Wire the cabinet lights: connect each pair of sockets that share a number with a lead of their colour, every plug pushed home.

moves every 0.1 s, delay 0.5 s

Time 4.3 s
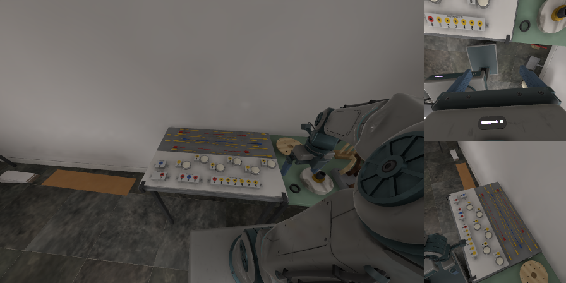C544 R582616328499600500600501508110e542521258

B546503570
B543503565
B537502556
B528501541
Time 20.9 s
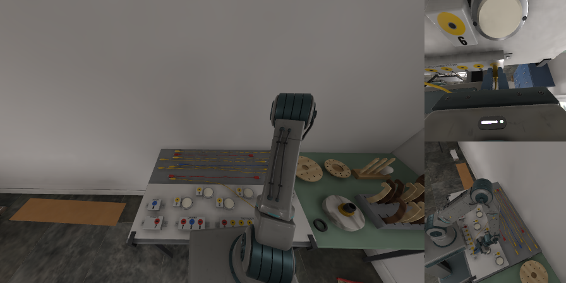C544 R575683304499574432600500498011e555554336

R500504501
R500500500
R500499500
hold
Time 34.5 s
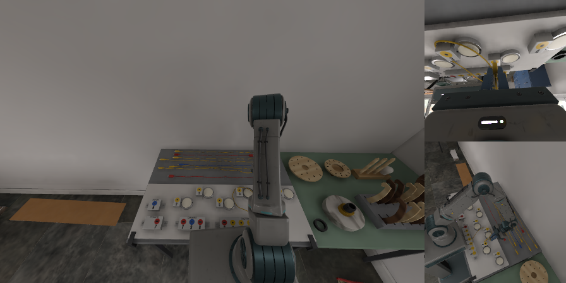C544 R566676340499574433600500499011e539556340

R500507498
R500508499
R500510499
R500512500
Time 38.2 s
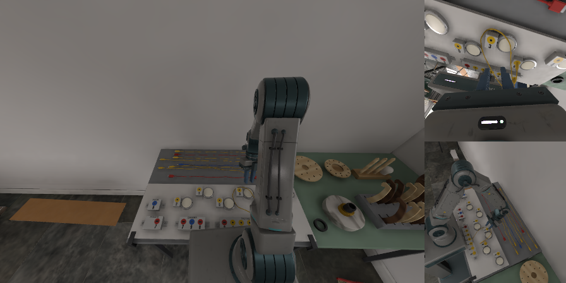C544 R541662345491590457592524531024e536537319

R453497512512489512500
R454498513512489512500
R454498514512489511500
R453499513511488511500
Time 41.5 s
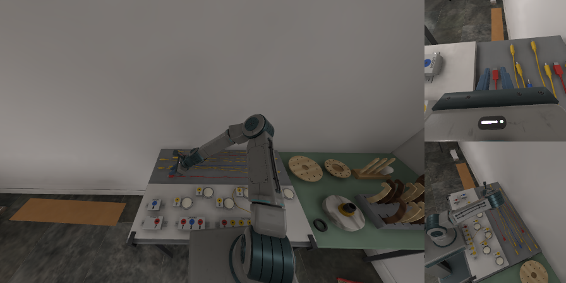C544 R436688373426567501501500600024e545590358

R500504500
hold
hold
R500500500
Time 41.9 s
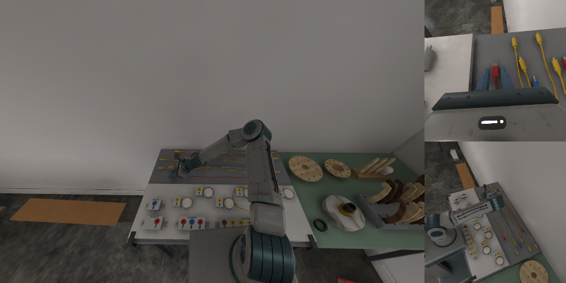C544 R436695373426567501501500600024e545596359

hold
hold
R500501500
R500502500
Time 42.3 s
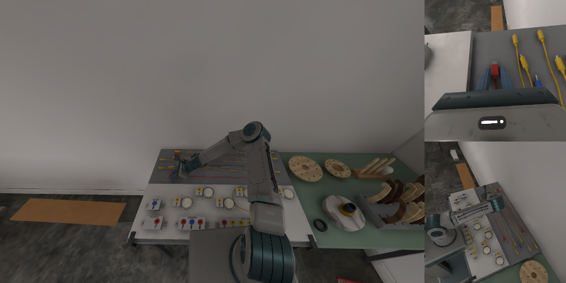C544 R436696373426567501501500600024e545597359

R500502500
hold
hold
R500503500500500500476
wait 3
R500500501
R500495501
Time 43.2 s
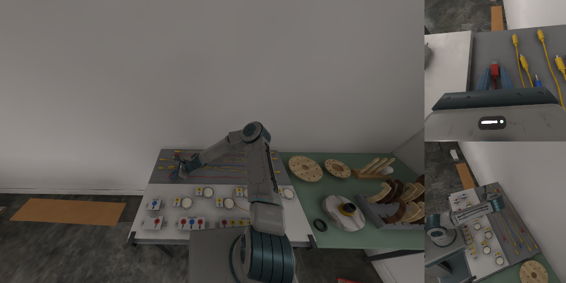C544 R436696373426567501501500600024e545597359

R501485500500501499500
R502474497498502498500
R503466495496504495500
R504461493493507493500
R507459490490509491500e465427467
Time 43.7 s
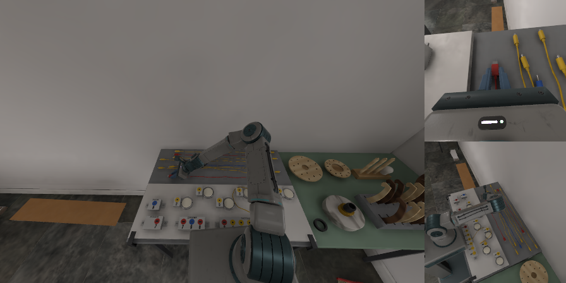C544 R436696373426567501501500600016e545597359

R509461488489510489500e457426457
R510465487489510489500e455435452
R512471485488511489500e459447452
R514476484488511489500e464459455
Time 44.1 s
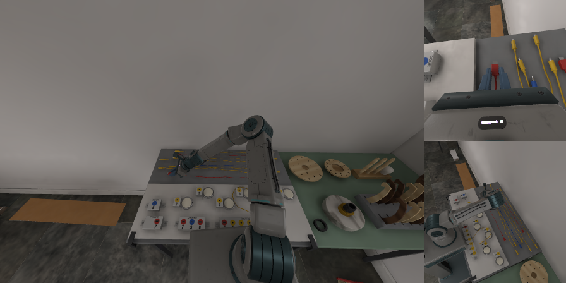C544 R437685372429570501506504600016e540578354

R515480483488511488500
R516483482489511488500
R516485482489511488500
R517489481489511489500
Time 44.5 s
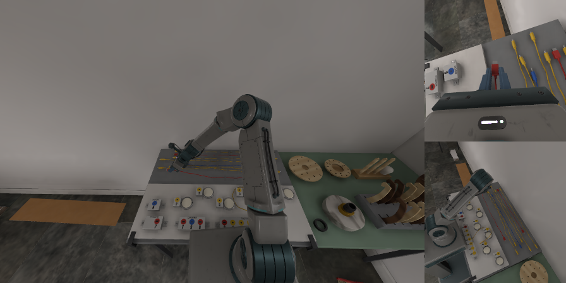C544 R441669367440580500522517596016e524551335

R517493481488511489500
R518497481488511489500
R518499481488511488500
R518501481489511488500
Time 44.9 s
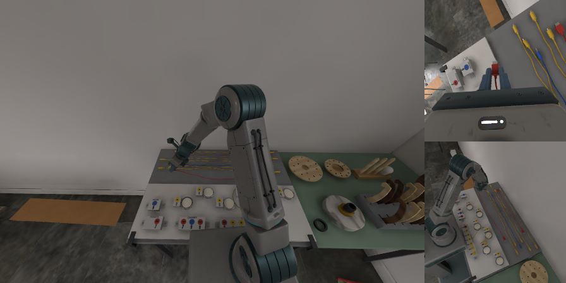C544 R447661360453588495541527587016e513540319

R517501481489511489500
R518501480489511489500
R518502480489511489500
R518503480488511489500
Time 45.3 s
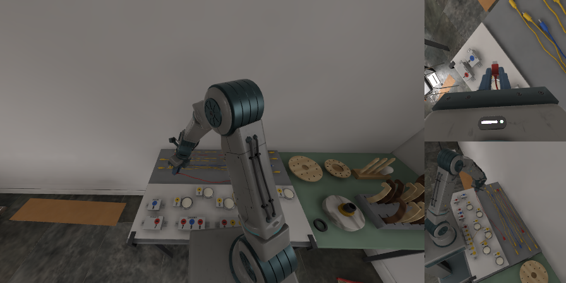C544 R454658352465593486559533574016e509536312

R518503480488511489500
R518504480489510489500
R517504480489510489500
R517505480488511489500
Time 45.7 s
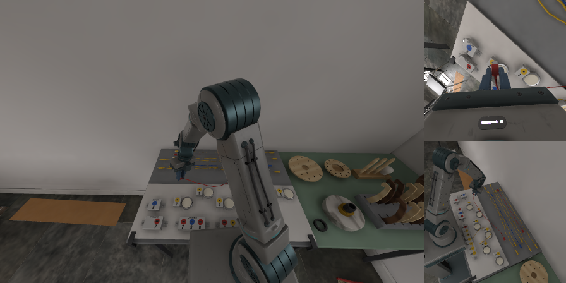C544 R462658344478594476575532558016e507535308

R518507480488511489500
R519510479489511489500
R518512479489511489500
R518514480489511490500
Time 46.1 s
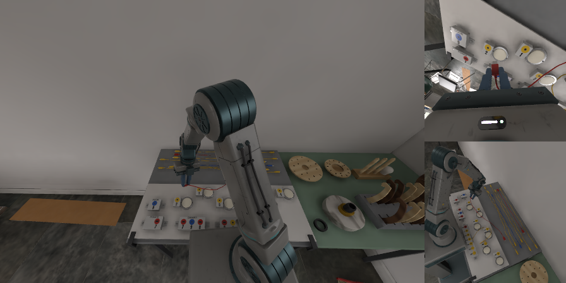C544 R469659336488592463587528540016e505536309

R517516481489510490500
R516518483490509491500e487516515
R513520484491508491500
R510519488493507493500
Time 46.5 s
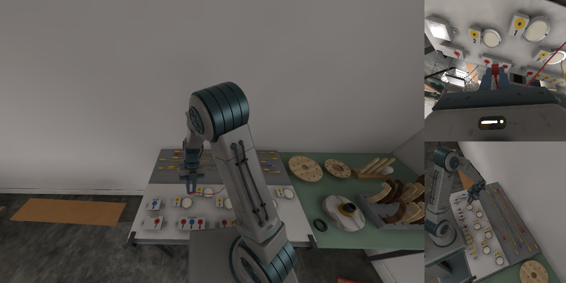C544 R477663327495586450596518521016e502539312

R507515492495505495500
R505509496
R502504498499501499500
hold
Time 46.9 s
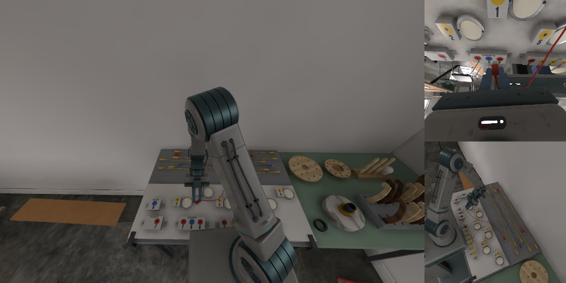C544 R484670319498578438600506506016e497546318

hold
R499501495
R499502488
R499504481
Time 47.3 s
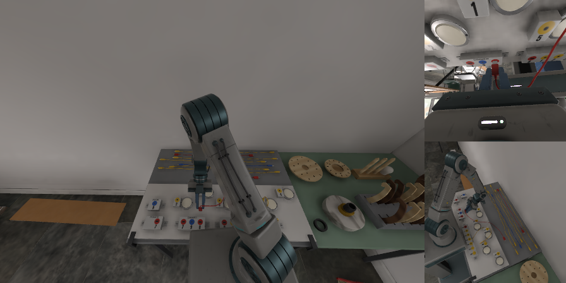C544 R486675316499574433600500499016e495550322

R500505479
R500507482
R499508487
R499508493
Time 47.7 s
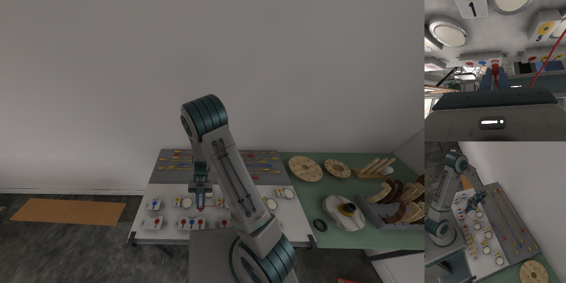C544 R486676315499574433600500499016e495549321

R500506497
R500507499
R500508500
R500509500
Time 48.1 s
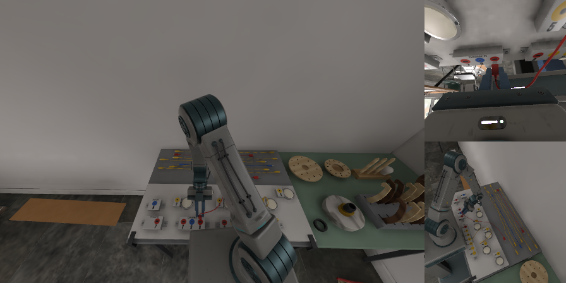C544 R486678307499574433600500499016e494550321

R499510500
R499510500
R499509500
R499510500
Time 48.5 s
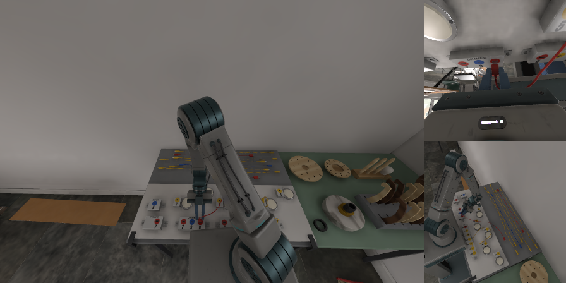C544 R486681306500574433600500499016e493552323

hold
hold
R499504500
R499500500
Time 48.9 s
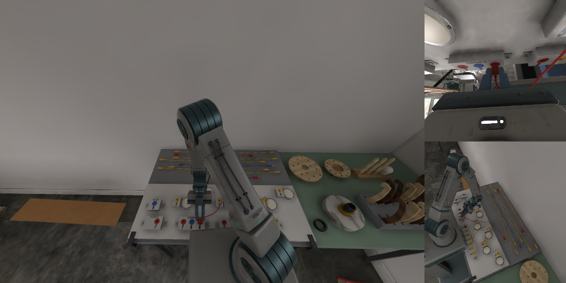C544 R486683306500573432600500499016e492554325

R499499500
hold
hold
R499499501500500501508
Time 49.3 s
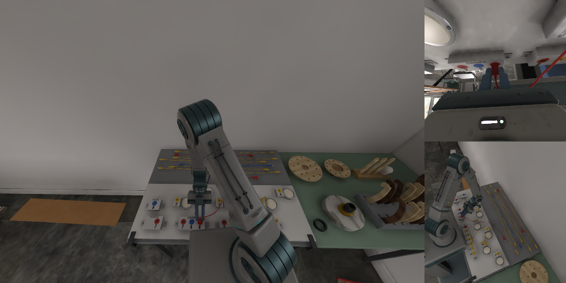C544 R486683306500572431600500499016e492554325

hold
R499499501500501500510
R499499501500501500509
hold
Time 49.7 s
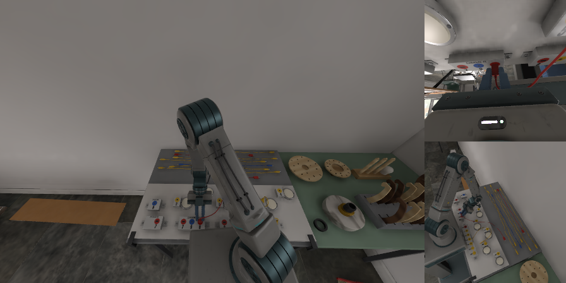C544 R486682306500574433600499499016e492553323

hold
R500498503
R501493507
R502487512501500499500
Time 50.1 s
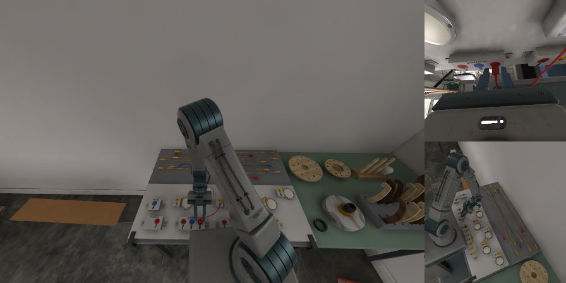C544 R486682306499574433600500498026e493553323

R502480515502501498500
R504475516504503497500
R508473514506506494500
R513474513508509491500
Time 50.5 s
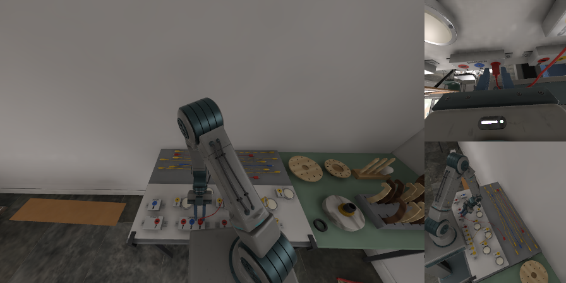C544 R486682307499574433600500498025e493552323

R515477512510510490500
R519481514511510489500
R523487516511511489500
R526491518511511489500
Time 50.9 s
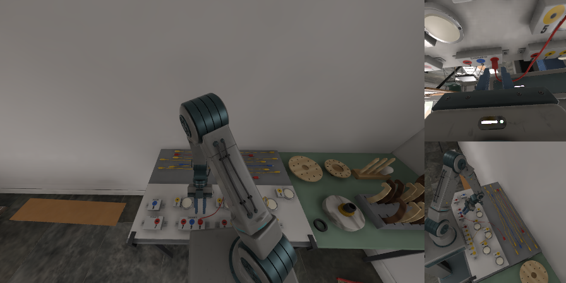C544 R487673313499577436600497495025e497544316

R528494520511511489500e504492485
R528495519511511488500
R528495520512511488500
R528495520512511488500
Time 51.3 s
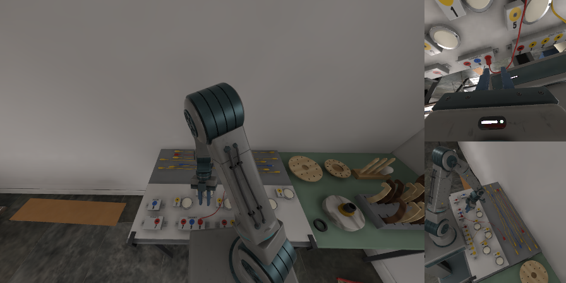C544 R494664319503585448597484479025e503536306

R529497521512511489500
R529498521511511489500
R529498521511511489500
R530498520511510488500
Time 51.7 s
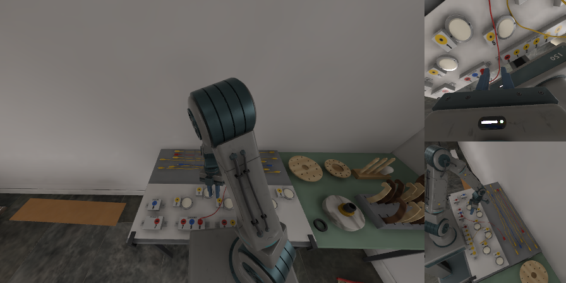C544 R505661327510592461588474461025e505532300

R530499520511510488500
R529500520512511488500
R529501521512511489500
R529501520511511489500e478512507
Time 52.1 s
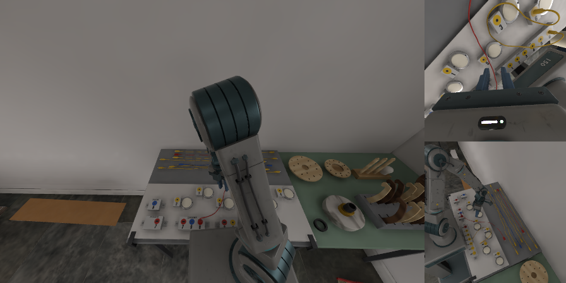C544 R518659336520595474575469442025e504532299

R529502520511511489500
R528503521511511488500
R528504520511511488500
R529506520512511488500
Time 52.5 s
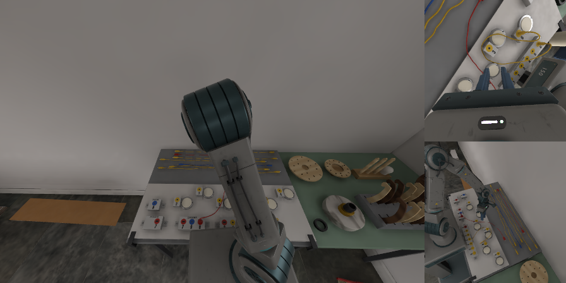C544 R530659344533594486560468426025e500534300

R529510520512511489500
R529514520511511489500
R529517520511511489500
R527520519511510489500
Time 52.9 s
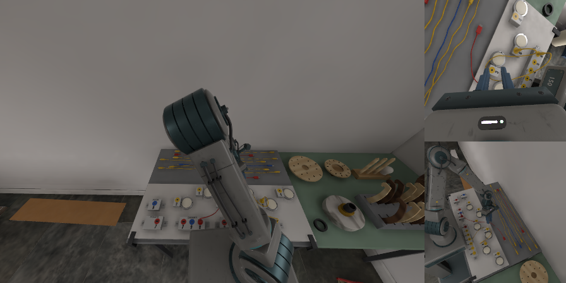C544 R542660353546589494542473413025e489542305

R525523518510510490500
R522526516509509491500
R519528513508507492500
R514525509506505494500
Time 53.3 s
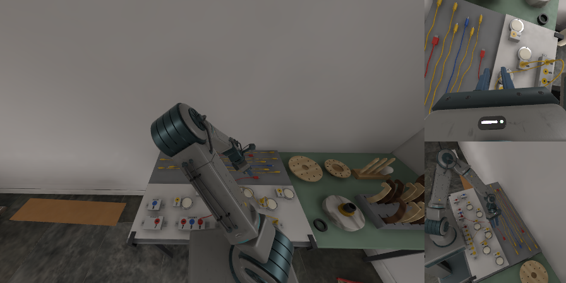C544 R554664361559581500523483404025e479556315

R509519506505504496500
R506512503503503497500
hold
hold
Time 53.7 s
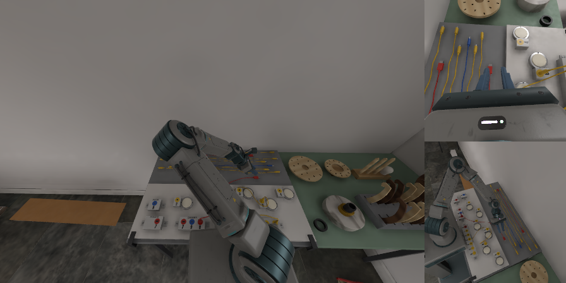C544 R564674369570571502508494400025e472577326

hold
hold
R500504501
R501510501
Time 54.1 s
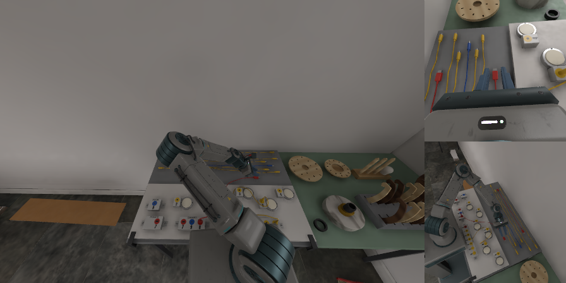C544 R568681371575567502503500400025e470586329

R501516502500501500500
R501520502
R502520501
R502518501
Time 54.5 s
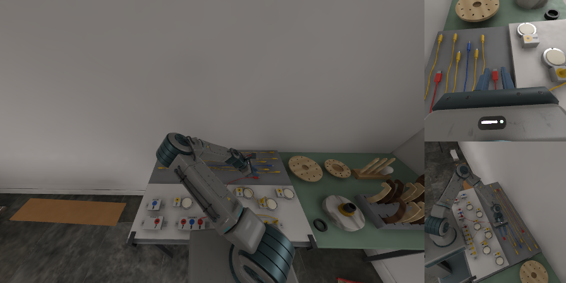C544 R568681371575567502503500400025e470586329

R501513501
R500510500
R500506499
R500504500
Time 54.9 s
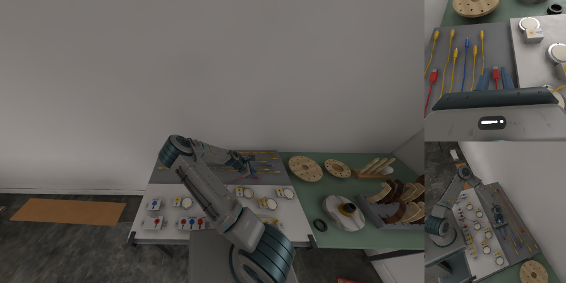C544 R569688372575567501502500400025e470593332

R500502500
hold
hold
R500501500500501500475
